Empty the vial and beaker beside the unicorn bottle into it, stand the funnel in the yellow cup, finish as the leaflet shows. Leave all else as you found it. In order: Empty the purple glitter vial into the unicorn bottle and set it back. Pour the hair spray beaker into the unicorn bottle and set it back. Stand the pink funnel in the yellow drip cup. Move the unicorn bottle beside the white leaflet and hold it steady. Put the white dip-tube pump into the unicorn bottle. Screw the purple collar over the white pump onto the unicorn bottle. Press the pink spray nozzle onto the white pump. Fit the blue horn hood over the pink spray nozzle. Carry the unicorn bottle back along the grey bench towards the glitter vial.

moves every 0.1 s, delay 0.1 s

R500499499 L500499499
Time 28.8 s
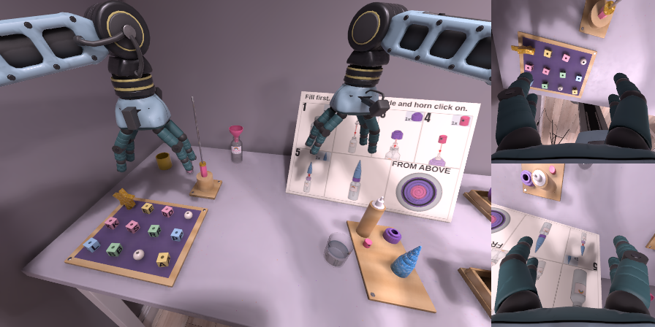C535 R555560347500600500400500497112t519434631i519566631m481566631r481434631e587520279 L454561332500600500600500503112t519566631i519434631m481434631r481566631e407521273 E498535

R500498499 L500498499
R500493499e499494501 L500494499e501494501
R500487499e499487501 L500487499e501487501
R500478499e499479501 L500479499e500479501
R500471498e499474501 L500471498e501474501
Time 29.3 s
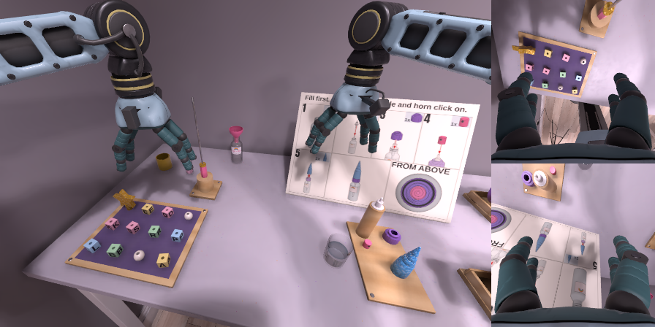C535 R555560347500600500400500497112t519434631i519566631m481566631r481434631e587520279 L454560332500600500600500503112t519566631i519434631m481434631r481566631e408521273 E498535

R500465498e497471502 L500465499e502471501
R500466499e497471502 L500465499e502470501
R499466499e497471502 L500466499e502470501
R499468499e498471502 L500468499e501470501
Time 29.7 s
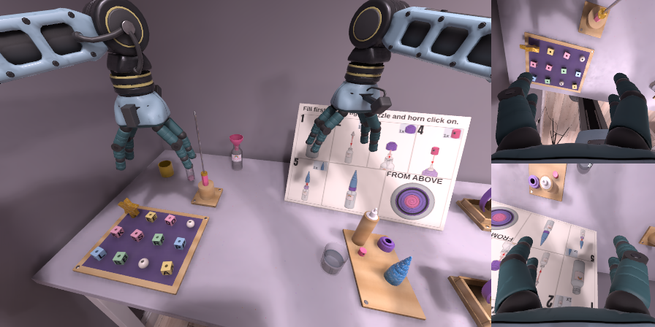C535 R555558347500600500400500497112t519434631i519566631m481566631r481434631e587520279 L454559332500600500600500503112t519566631i519434631m481434631r481566631e408520273 E498535

R500469499e498470501 L500469499e501470501
R500470499e499470501 L500470499e501470501
R500470499e499470501 L500470499e501470501
R500469498e499470501 L500469499e501470501
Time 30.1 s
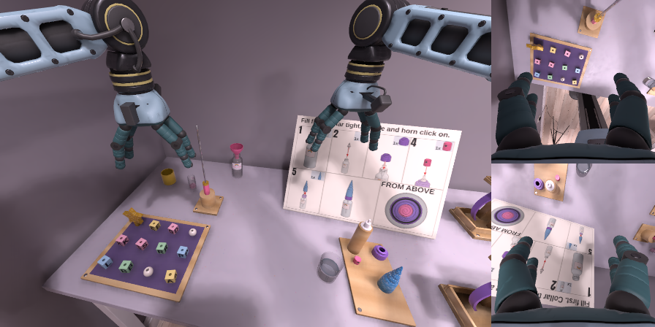C535 R555558347500600500400500497112t519434631i519566631m481566631r481434631e587520279 L454559332500600500600500503112t519566631i519434631m481434631r481566631e408520273 E498535

R500469498e499471501 L500470499e501471501
R500471498e499472501 L500471498e501472501
R500471499e499473502 L500472498e501473501
R500472499e499473502 L500471499e501472501
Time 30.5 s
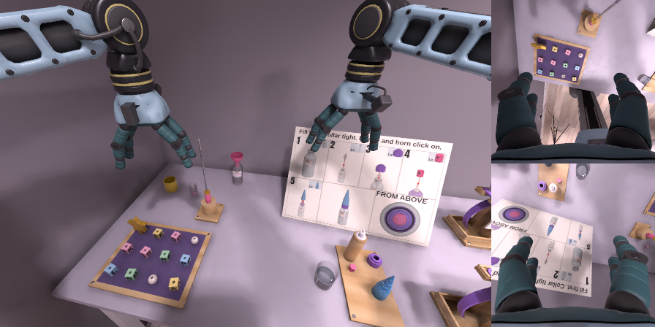C535 R555558347500600500400500497112t519434631i519566631m481566631r481434631e587520279 L454559332500600500600500503112t519566631i519434631m481434631r481566631e408520273 E498535

R500471499e499472502 L500471499e501472501
R500473499e499472501 L500473499e500472501
R500477499e501473501 L500478499e499474501
R500484499e501480501 L499485499e499481501
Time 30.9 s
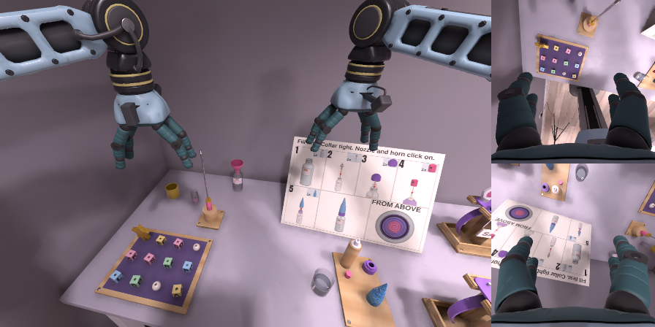C535 R555558347500600500400500497112t519434631i519566631m481566631r481434631e587520279 L454559332500600500600500503112t519566631i519434631m481434631r481566631e408520273 E498535

hold
hold
L500498499
R500499498
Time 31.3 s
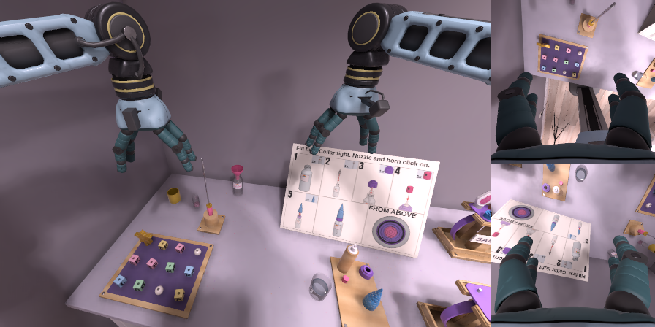C535 R555560347500600500400500497112t519434631i519566631m481566631r481434631e587520279 L454561332500600500600500503112t519566631i519434631m481434631r481566631e407521273 E498535

hold
hold
hold
E508508
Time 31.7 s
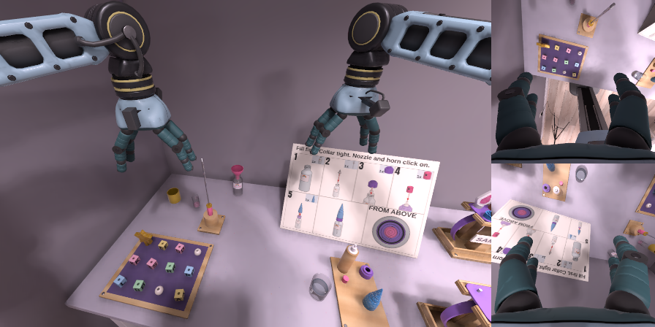C535 R555560347500600500400500497112t519434631i519566631m481566631r481434631e587520279 L454561332500600500600500503112t519566631i519434631m481434631r481566631e407521273 E498535

E530528
E557552
E573566
E566560
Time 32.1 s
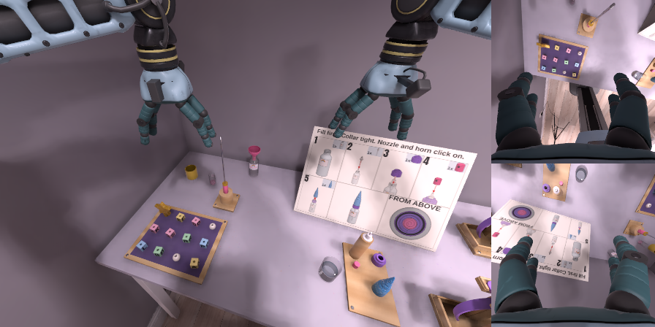C543 R571557339500600500401500511112t519434631i519566631m481566631r481434631e594517267 L469558338500600500599500490112t519566631i519434631m481434631r481566631e415518286 E506542

hold
hold
hold
hold
